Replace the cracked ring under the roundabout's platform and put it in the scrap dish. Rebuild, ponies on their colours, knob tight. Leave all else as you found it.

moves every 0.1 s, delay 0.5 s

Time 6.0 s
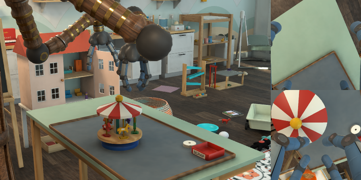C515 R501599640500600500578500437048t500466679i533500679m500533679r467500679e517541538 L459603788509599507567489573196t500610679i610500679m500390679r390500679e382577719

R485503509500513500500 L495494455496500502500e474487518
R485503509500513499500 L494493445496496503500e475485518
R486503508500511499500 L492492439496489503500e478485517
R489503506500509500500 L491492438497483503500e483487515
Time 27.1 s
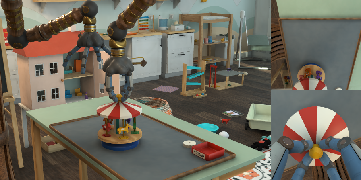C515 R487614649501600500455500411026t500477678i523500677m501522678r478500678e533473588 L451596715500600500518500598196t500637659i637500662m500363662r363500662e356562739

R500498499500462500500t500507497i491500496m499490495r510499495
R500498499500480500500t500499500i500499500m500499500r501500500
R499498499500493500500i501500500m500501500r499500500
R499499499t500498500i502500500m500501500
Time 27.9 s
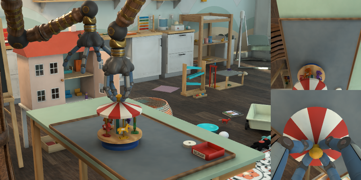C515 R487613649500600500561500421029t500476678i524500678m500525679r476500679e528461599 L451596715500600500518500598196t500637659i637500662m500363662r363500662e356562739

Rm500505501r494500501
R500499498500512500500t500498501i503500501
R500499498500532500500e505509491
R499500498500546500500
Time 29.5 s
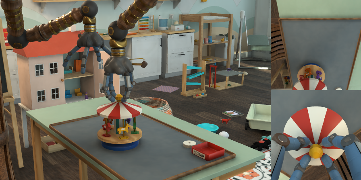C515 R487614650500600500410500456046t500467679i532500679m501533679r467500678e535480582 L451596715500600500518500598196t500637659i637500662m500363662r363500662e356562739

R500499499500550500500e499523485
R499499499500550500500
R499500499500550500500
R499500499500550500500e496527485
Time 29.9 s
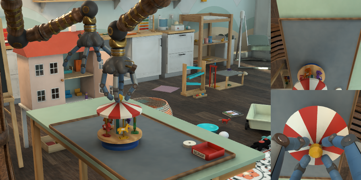C515 R487613649500600500405500532046t500467679i532500679m501533679r467500678e536490574 L451596715500600500518500598196t500637659i637500662m500363662r363500662e356562739

R499500499500550499500
R500500498500550499500e494527486
R499500499501550500500
R500499499501551500500e491528485
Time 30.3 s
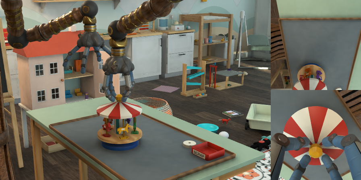C515 R487613650500600500454500589046t500467679i532500679m501533679r467500679e535502567 L451596715500600500518500598196t500637659i637500662m500363662r363500662e356561739

R499499498500552500500
R500500499500552499500t500505500i496500500m499495500r504500500
R499501499500552499500t500510500i490500500m499490500r510500500e485533489
R499500499500544500500t500504498i495500498m500495498r505500498
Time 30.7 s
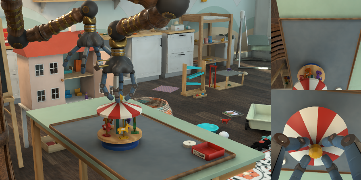C515 R487613650500600500529500596046t500467679i532500679m501533679r467500679e532514560 L451596715500600500518500598196t500637659i637500662m500363662r363500662e356562739

R499499499501524500500t500501500i498500500m500498500r501500500
Rt500503500i496500500m500496500r504500500
Rt500504499i494500498m500494498r506500498
Rt500510495i485500493m500485493r515500493
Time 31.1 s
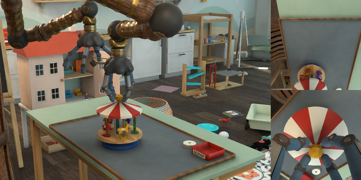C515 R487614649500600500589500545038t500472679i529500679m500529679r471500679e526528554 L451595715500600500518500598196t500637659i637500662m500363662r363500662e356561739

R499500499500491500500t500509495m500486492r514500492e505492504
R499499499500471500500m500487493r513500493
R499498499500454500500m500487493r513500493e515469512
R499498499500448500500t500509495i486499492m501485492r515501492
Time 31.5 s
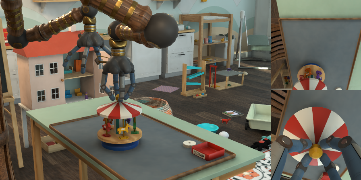C515 R487613649500600500597500525030t500475678i524500678m500524679r475500678e524533553 L451596715500600500518500598196t500637659i637500662m500363662r363500662e356561739

R499499499500448500500t500511494i484498491m501483491r518501491e513466515
R500498499500448500500t500512494i483498491m502482490r519501490
R500498499500448500500r519502490e510468515
R500498499500449500500
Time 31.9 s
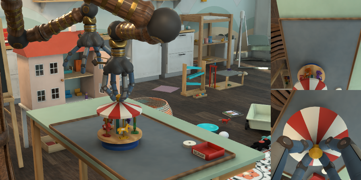C515 R487614650500600500579500561027t500477677i522501677m499523677r476499677e528525556 L451595715500600500518500598196t500637659i637500662m500363662r363500662e356562739

R500498499500450500500e506472516
R500498499500450500500
R499498499500450500500e504472516
R499498499500450500500
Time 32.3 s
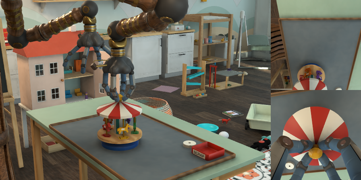C515 R487614649500600500511500599026t500477677i522500677m499522677r477499677e533510562 L451596715500600500518500598196t500637659i637500662m500363662r363500662e356561739

R499498499500450500500
R500498499500450500500e501474516
R500498499500450500500
R499498499500451500500e499475517
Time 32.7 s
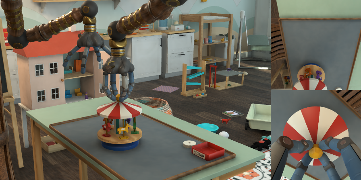C515 R487614649500600500439500579026t500477677i522500677m500522677r477499677e535498569 L451595715500600500518500598196t500637659i637500662m500363662r363500662e356562739

R499498499500451500500
R499498500500450500500
R499498499500450500500i482498490r517503491e496479517
R499498499500450500500
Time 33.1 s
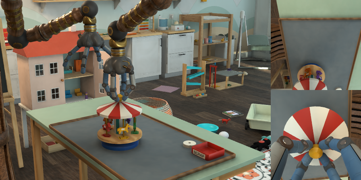C515 R487614649500600500401500514026t500477677i523500677m500522677r477500677e536487576 L451596715500600500518500598196t500637659i637500662m500363662r363500662e356562739

R499498499500450500500e495481516
R499498499500450500500e494481517
R499498499500450500500
R499498499500450500500e493480517
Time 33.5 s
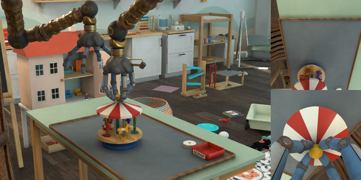C515 R487614649500600500418500442026t500477677i523500677m500522677r477500677e534478584 L451596715500600500518500598196t500637659i637500662m500363662r363500662e356562740

R499498499500450500500
R499498499500450500500
R499498499500456500500t500508496i488498494m501488494r511501494e492485515
R499498499500474500500t500502499i497500499m500497499r503500499
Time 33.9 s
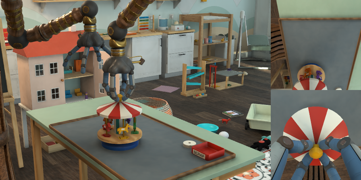C515 R487613649501600500482500402026t500477677i523500677m500523677r477501677e532469591 L451596715500600500518500598196t500637659i637500662m500363662r363500662e356562739

R499499499500490500500t500499500i501500500m500501500r499500500
Rt500498500i501500500r499500500
Rt500498500i502499499m501501499r499500499
Rt500497500i502499499m500501499r498500499
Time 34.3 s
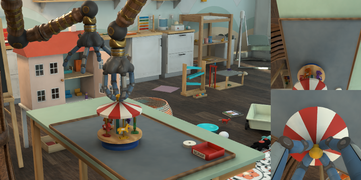C515 R487613649501600500552500415026t500477677i523500677m500523677r477501677e528462599 L451596715500600500518500598196t500637659i637500662m500363662r363500662e356561739

Rt500494500i506499500m500505500r494500500
Rt500494501i506500501m500507501r494500501
Rt500495501i505500501m500505501r495499501
R499499498500506500500i503500501m500503501r497499501e505508491
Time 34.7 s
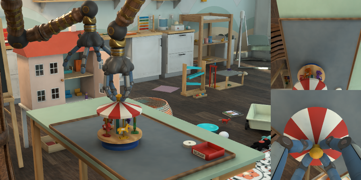C515 R487613650501600500560500420031t500475677i525501678m500526678r475501678e527461600 L451596715500600500518500598196t500637659i637500662m500363662r363500662e356561739

R499499498500525500500e516532468
R500500498500542500500e518544460
R501500498501549500500
R500500499501549500500
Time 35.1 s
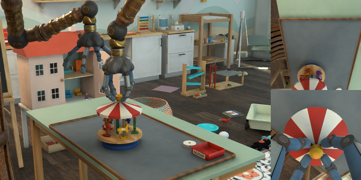C515 R487613650501600500560500420043t500469678i531500678m500531678r469501678e527461600 L451596715500600500518500598196t500637659i637500662m500363662r363500662e356561739

R498499500500549500500i501500500e504520485
R498499500500549500500
R499500499500549500500
R500500498501549499500e502522484
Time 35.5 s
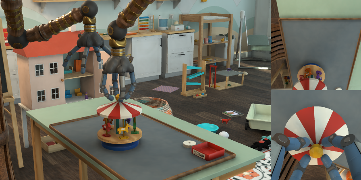C515 R487613649500600500509500400045t500468678i532500679m500532679r468500678e534475586 L451595715500600500518500598196t500637659i637500662m500363662r363500662e356562739

R500500498501549499500
R499500498500548500500e500523486
R499499499500549500500
R499499499500550500500e498525486
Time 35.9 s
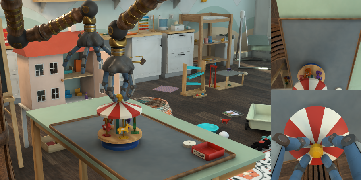C515 R487613650500600500439500421045t500468678i533500679m500532679r468500678e535484578 L451596716500600500518500598196t500637659i637500662m500363662r363500662e356561739

R499500499500550500500
R500500499501551500500e496526485
R500500498500551500500
R500500498500551500500
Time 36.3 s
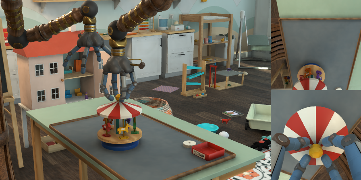C515 R487613649500600500401500485045t500468678i533500679m500532679r468500678e536495571 L451595715500600500518500598196t500637659i637500662m500363662r363500662e356562739

R499500499500551499500
R499500499500551499500e492528487
R499499499501551500500
R499499499501551500500
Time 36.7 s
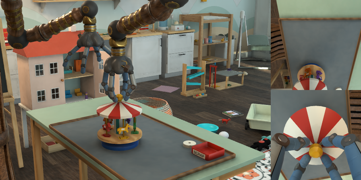C515 R487613649500600500419500559045t500468678i533500679m500532679r468500678e534506564 L451595715500600500518500598196t500637659i637500662m500363662r363500662e356562739

R499500498500551500500e486531489
R500500498500552500500
R499500499500553500500m500499500e483533490
R499500499500554499500t500506500i494500500m500493500r506500500
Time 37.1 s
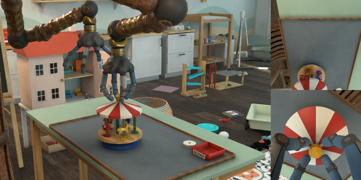C515 R487613650500600500485500599045t500468678i533500679m500532679r468500678e530520557 L451596715500600500518500598196t500637659i637500662m500363662r363500662e356562739

R499500499500553499500t500508500i492500500r507500500e478534493
R499500499500537500500t500504498i493500497m500493497r506500497
R499500499500515500500t500501500i498500500m500498500r501500500
R500499499t500503501i497500501m500496501r503500501
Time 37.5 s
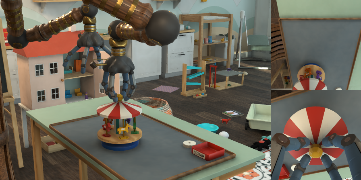C515 R487613649500600500560500580045t500468678i533500679m500532679r468500678e523534552 L451596715500600500518500598196t500637659i637500662m500363662r363500662e356562739

Rt500502502i499500502m500502501r501500502
Rt500503500i496500500r504500500
Rt500503498i495500497m500494497r504500497
Rt500506496i492500495m500488495r509500495
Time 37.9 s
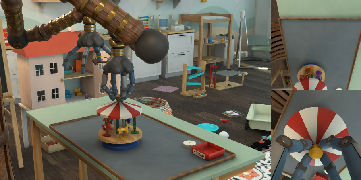C515 R487613650500600500593500536032t500474677i525500677m500525678r474500677e516545550 L451595715500600500518500598196t500637659i637500662m500363662r363500662e356562739

Rt500506496i491500495m500488495r510500495
R499499499500484500500t500508496i489500494m500487494r512500494
R499499499500461500500t500509496i488500494m500486494r513501494e519472506
R499499499500448500500t500509495i487500493m500485493r514501493
